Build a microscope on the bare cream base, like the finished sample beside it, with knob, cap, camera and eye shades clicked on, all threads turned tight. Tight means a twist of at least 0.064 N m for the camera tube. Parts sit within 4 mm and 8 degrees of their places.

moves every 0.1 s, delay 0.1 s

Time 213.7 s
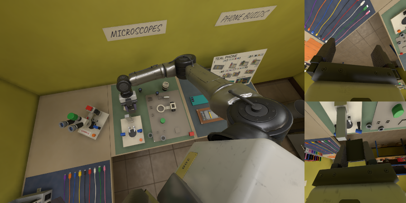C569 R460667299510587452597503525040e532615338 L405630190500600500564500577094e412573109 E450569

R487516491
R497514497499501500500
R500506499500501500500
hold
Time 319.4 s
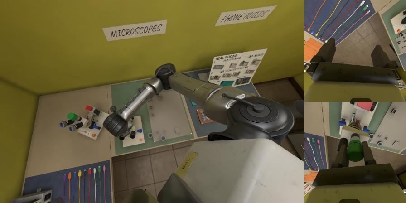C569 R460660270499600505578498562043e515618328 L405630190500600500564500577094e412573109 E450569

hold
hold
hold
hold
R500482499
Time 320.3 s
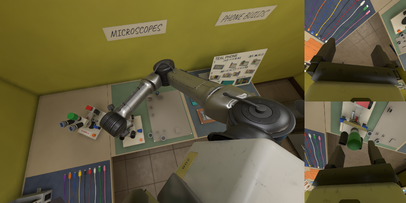C569 R464649269498600505575498566062e514610333 L405630190500600500564500577094e412573109 E450569

R554526491501485499500e527512508
R550539492502483500500
R543546493502482500500
R532555495501482500500
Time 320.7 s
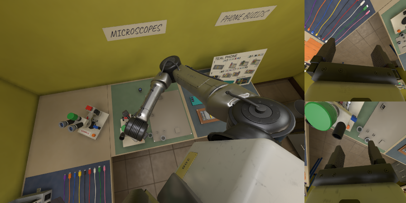C569 R486660266497600507557496582062e526616335 L405630190500600500564500577094e412573109 E450569

R521561497501483500500
R510563500502484500500
R503563500502484501500
R499559500501486501500
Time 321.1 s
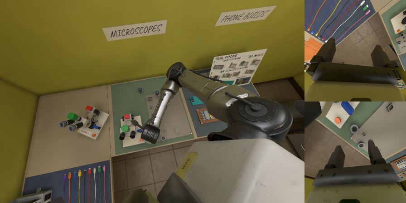C569 R493687265495599509535493593062e533625331 L405630190500600500564500577094e412573109 E450569

R500552500500489501500
R499541501500493500500
R499530501500496500500e498508492
R499516500e497504496
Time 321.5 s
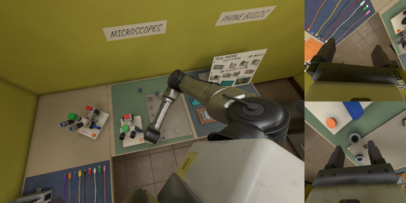C569 R493707265493599509522493597062e533631327 L405630190500600500564500577094e412573109 E450569

R500505501e499501499
hold
hold
R499508500501500501500
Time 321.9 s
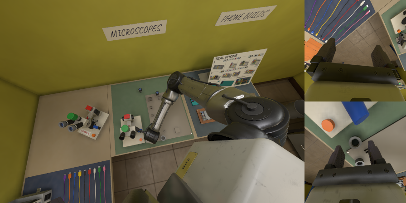C569 R493710265493599508521493598062e533631326 L405630190500600500564500577094e412573109 E450569

R498516500
R499519500
R499517501
R499514502
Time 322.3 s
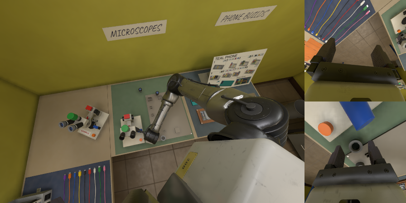C569 R493716265492599509521493598062e533634324 L405630190500600500564500577094e412573109 E450569

R499510501
R500505500
hold
hold
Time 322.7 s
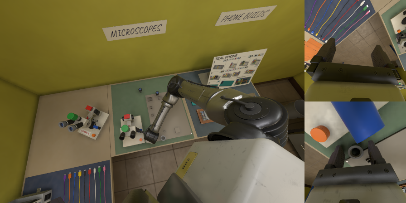C569 R492719265492599509521493598062e533635323 L405630190500600500564500577094e412573109 E450569

R500500501500500500460
R500500500500500500460
R500500500500500500460
hold
R500500500500500500460
R500500500500500500460
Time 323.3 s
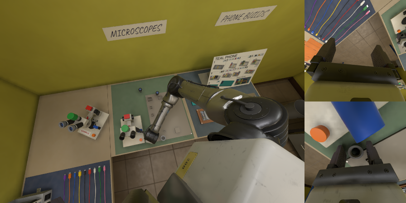C569 R492719266492599509521493598045e533635323 L405630190500600500564500577094e412573109 E450569

R500500500500500500460
hold
hold
hold
R499484503e498491508
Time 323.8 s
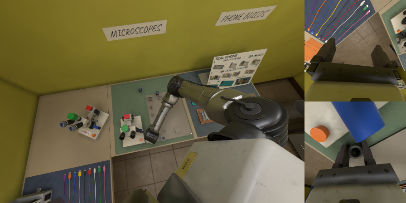C569 R492719266492599509521493598036e533635323 L405630190500600500564500577094e412573109 E450569

R497470510e499482517
R492473531500499501500e505475525
R489485549499498502500e511472529
R487492559499498503500e514471528
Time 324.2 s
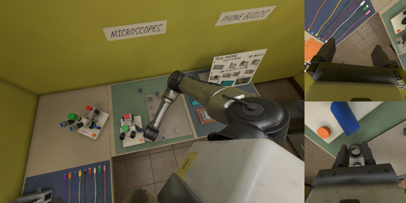C569 R490710274491599509520493598036e535625332 L405630190500600500564500577094e412573109 E450569

R485494560499498504500e514472525
R485495559500497504500e513473521
R485495559500497504500e512474518
R486494559499497504500
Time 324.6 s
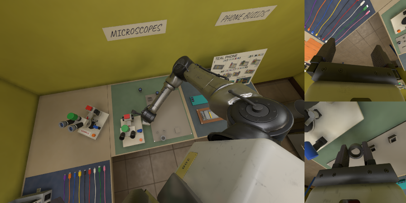C569 R484708299485599507516495599036e541613341 L405630190500600500564500577094e412573109 E450569

R486494559499497504500
R485495559499497503500
R485495559499498503500
R485494559499498504500e497482508
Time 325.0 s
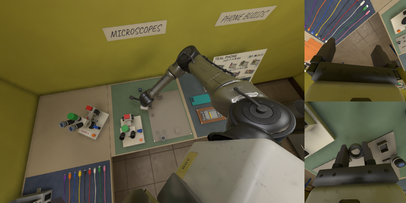C569 R478706325480598505512498599036e543605346 L405630190500600500564500577094e412573109 E450569

R487494559499498504500e493484506
R487495556500498503500
R487498550500498502500
R490502538
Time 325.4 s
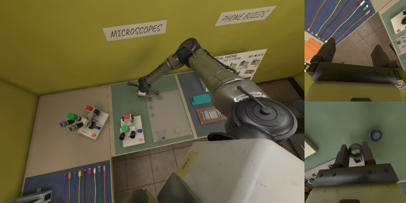C569 R472703349475597503510499600036e540600347 L405630190500600500564500577094e412573109 E450569

R494505526500499501500
R497507513
R499506504
hold
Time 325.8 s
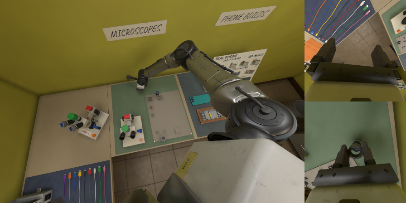C569 R469705359474597502508500600036e538603346 L405630190500600500564500577094e412573109 E450569

hold
hold
R502503499499500500500
R502506499
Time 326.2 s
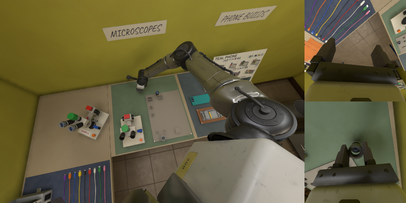C569 R470706359474597502508500600036e538604346 L405630190500600500564500577094e412573109 E450569

R502507499
R500505499
R499504500
R500505500
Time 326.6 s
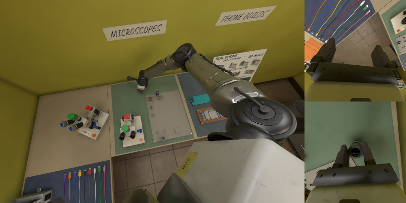C569 R470709358474597502508500600036e538605345 L405630190500600500564500577094e412573109 E450569

hold
hold
hold
R499503500
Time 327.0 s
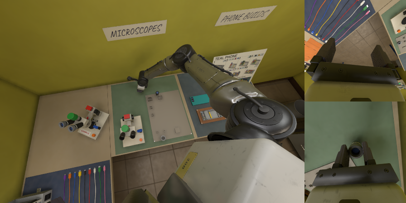C569 R470709358474597502508500600036e538606345 L405630190500600500564500577094e412573109 E450569

R499505500
R500508500
R500510500
R500512499
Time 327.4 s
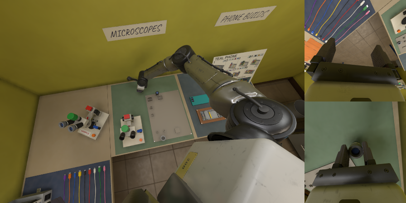C569 R470710359474597501509501600036e537607344 L405630190500600500564500577094e412573109 E450569

R500514499
hold
hold
hold
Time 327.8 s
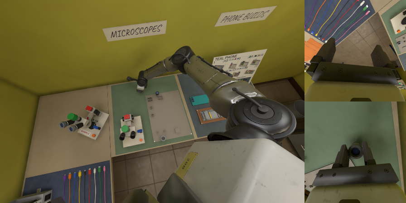C569 R469710359474596501509501600036e537608343 L405631190500600500564500577094e412573109 E450569

R503507498
R504501498e499496502
R504496498
R503492499
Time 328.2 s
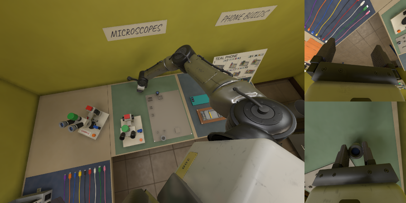C569 R470709358474596502508500600036e537606345 L405630190500600500564500577094e412573109 E450569

hold
hold
hold
hold
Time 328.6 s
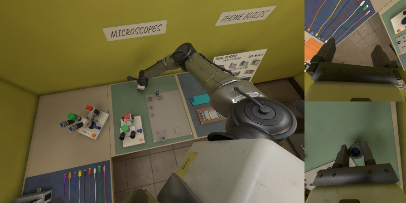C569 R470708358474597502508500600036e538605345 L405630190500600500564500577094e412573109 E450569

R499496500
R499481500501499500500
R499464499502498499500
R496452492503497499500
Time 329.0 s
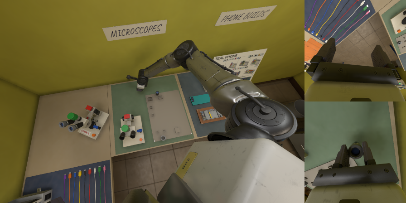C569 R470700358474597503507499600036e540599348 L405630190500600500564500577094e412573109 E450569

R491450480504495498500e505464512
R485458465506494498500
R480467454506494498500
R477475447507494499500
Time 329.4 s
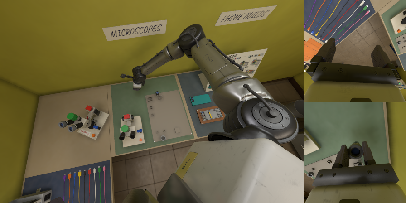C569 R464682345476597509499491600036e539587351 L405630190500600500564500577094e412573109 E450569

R475479447507493499500e471493494
R475480446508493499500e465494491
R476480447508493499500e462495488
R476480446508492499500e460497485
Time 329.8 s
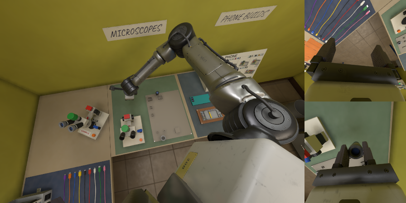C569 R454673322476595518489479597036e525585348 L405630190500600500564500577094e412573109 E450569

R475479446508492499500e458497482
R476479446508492500500e455494478
R477479446509492500500
R483480446509493500500
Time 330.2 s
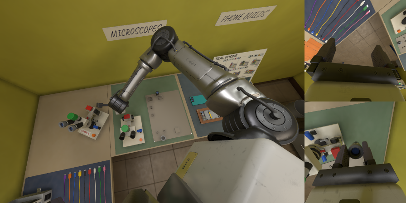C569 R444664299474593527478467592036e506583338 L405630190500600500564500577094e412573109 E450569

R489479443508493501500
R498479443507493501500e463492470
R506480443507493501500
R515481444507493501500
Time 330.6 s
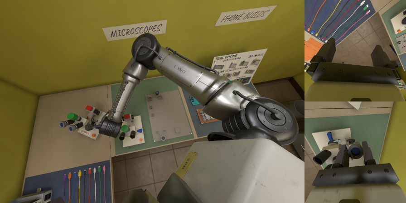C569 R442655275469589534469457585036e490580325 L405630190500600500564500577094e412573109 E450569

R521483445507494500500
R523488449506495500500e472502462
R522495454505496501500e476506464
R516507470503497501500e485511473
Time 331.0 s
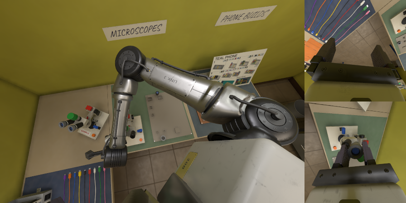C569 R451650253465585540463449578036e479581310 L405630190500600500564500577094e412573109 E450569

R508517486502498500500
R503514497
hold
hold
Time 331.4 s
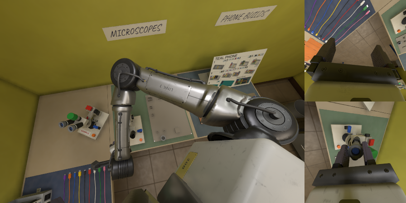C569 R454654249465584541462447576036e477585306 L405630190500600500564500577094e412573109 E450569

hold
R499503502500500501500
R499505503
R499505503
R499504503
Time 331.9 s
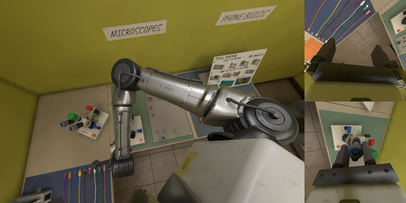C569 R453656250464584541463447576036e478586307 L405630190500600500564500577094e412573109 E450569

R500503503
R500503502
R500502501
hold
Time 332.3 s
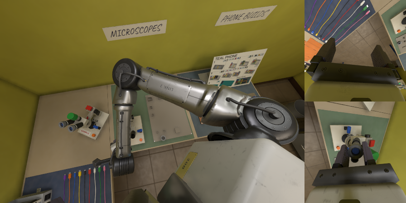C569 R453657251464584541463447576036e478586307 L405630190500600500564500577094e412573109 E450569

hold
hold
R500503502
R499506504
R499507505
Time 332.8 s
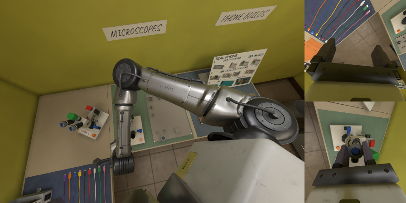C569 R453658252464584540463447576036e478587308 L405630190500600500564500577094e412573109 E450569

R499507505
R499506504
R500505503
hold
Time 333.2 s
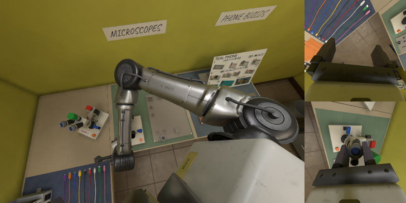C569 R453661254464584541463447576036e479588309 L405630190500600500564500577094e412573109 E450569

hold
hold
R500502501500500500526
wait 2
R500501501500500499500
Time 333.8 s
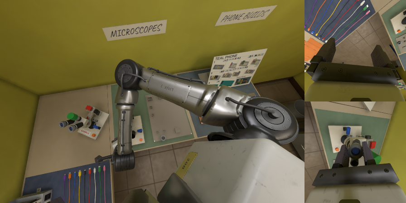C569 R453661254463584541463447576036e479588309 L405630190500600500564500577094e412573109 E450569

hold
hold
R500500500
hold
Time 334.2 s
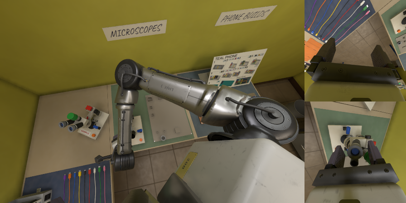C569 R453661254464584541462447576062e479588309 L405630190500600500564500577094e412573109 E450569

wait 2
R506484495500503499500
R514471492499507497500e497489499
R531484497496514494500e504502505
R548508506494522491500e515523514
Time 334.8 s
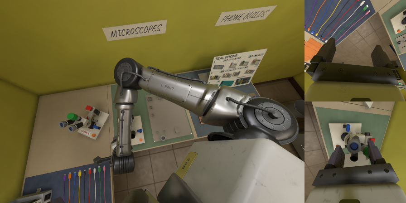C569 R457654252469585542466449579062e479587309 L405630190500600500564500577094e412573109 E450569

R558527511492529490500e527541520
R558536511490532489500e536545524
R557540511488534490500e546545528
R556541511486535491500e556543531
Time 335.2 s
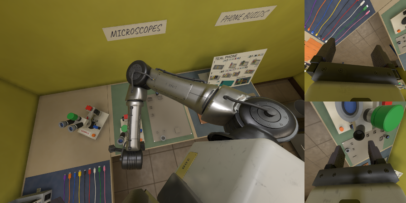C569 R480666256500593536497464593062e494605319 L405630190500600500564500577094e412573109 E450569

R556540510484535493500e565537533
R554540509484535495500
R549543508484533497500
R544547506485531499500
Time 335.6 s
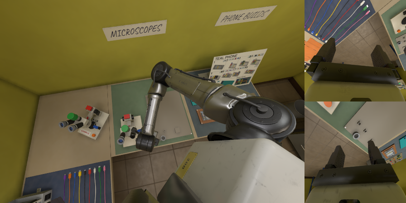C569 R503683260521597508543483589062e524619332 L405630190500600500564500577094e412573109 E450569

R533547504487527501500
R522546502490521502500e546514502
R510539500493514502500
R503530499496509501500
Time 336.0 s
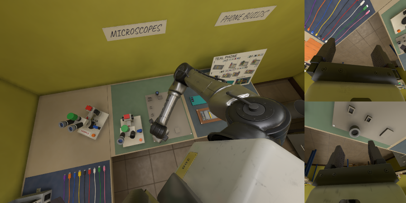C569 R516703262518597484572498569062e545626334 L405630190500600500564500577094e412573109 E450569

R500516499
hold
hold
hold
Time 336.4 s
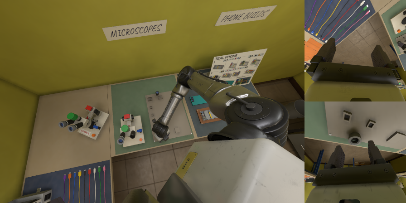C569 R516709261517597481576500565062e547628333 L405630190500600500564500577094e412573109 E450569

R500500500
R500501500
R502508498
R503516496499501500500
R504518495
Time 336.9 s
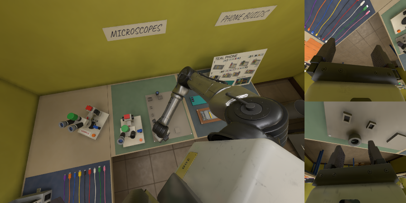C569 R517712261517597480576500565062e547629331 L405630190500600500564500577094e412573109 E450569

R503516496
R502513497
R501510498
R501505499
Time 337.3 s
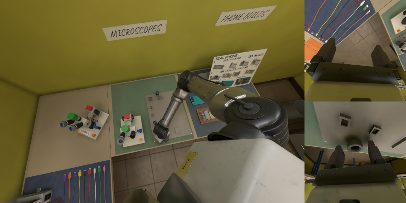C569 R518718259517596480576500565062e548632329 L405630190500600500564500577094e412573109 E450569

hold
R500500500
hold
R500500500500500500460
R500500500500500500460
R500500500500500500460
hold
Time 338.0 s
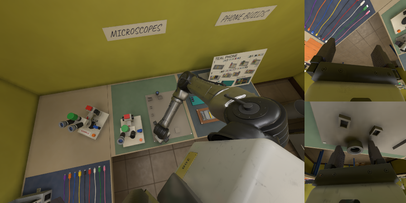C569 R518719259517596480576500565057e548632328 L405630190500600500564500577094e412573109 E450569

R500500500500500500460
R500500500500500500460
R500500500500500500490
R500500500500500500490
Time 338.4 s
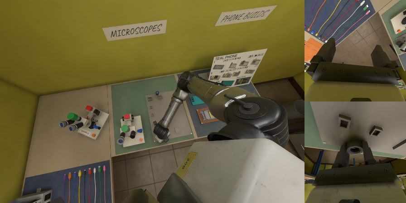C569 R518719259517596480576500565037e548633328 L405630190500600500564500577094e412573109 E450569

R500500500500500500490
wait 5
R500485502e498491507
R499471508
R497473528
R495484547
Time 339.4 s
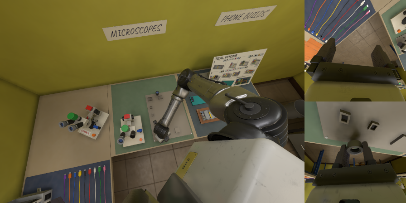C569 R518711262516597480576501565036e549627334 L405630190500600500564500577094e412573109 E450569

R494491557
R493493559e512469522
R494494558e511470519
R494494558
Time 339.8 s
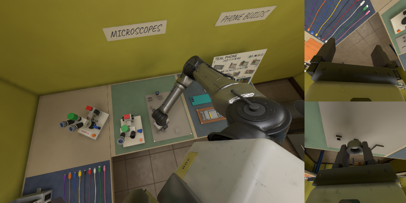C569 R515707285517596480576501565036e555613343 L405630190500600500564500577094e412573109 E450569

R494495558
R493495558
R493495558
R494494558
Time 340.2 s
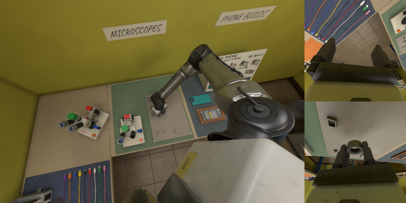C569 R513705310517596479576501565036e559605348 L405630190500600500564500577094e412573109 E450569

R494494558e502486506
R494495556e498487505
R494496553e497493503
R495498547
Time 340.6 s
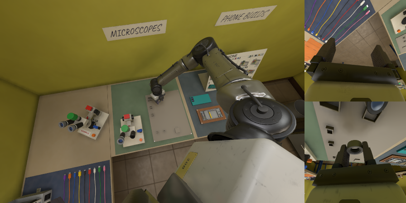C569 R510702334517596479576501564036e560600349 L405630190500600500564500577094e412573109 E450569

R496502537
R497505525
R498506513
R499505504
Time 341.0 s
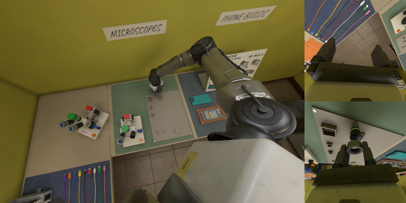C569 R509703349517596479576500564036e558601349 L405630190500600500564500577094e412573109 E450569

R500503500
hold
hold
hold
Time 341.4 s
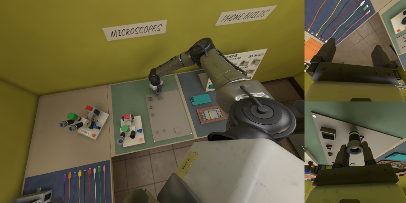C569 R508704349517597480576500565036e557601349 L405630190500600500564500577094e412573109 E450569

R500503499
R500505499
R500505499
R500504500
R500504500
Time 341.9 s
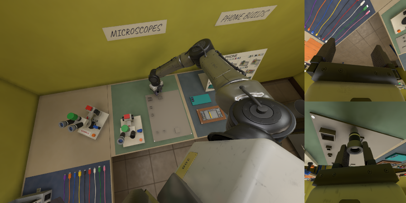C569 R509706349517596480576500565036e557603348 L405630190500600500564500577094e412573109 E450569

R500504500
R500503500
hold
hold
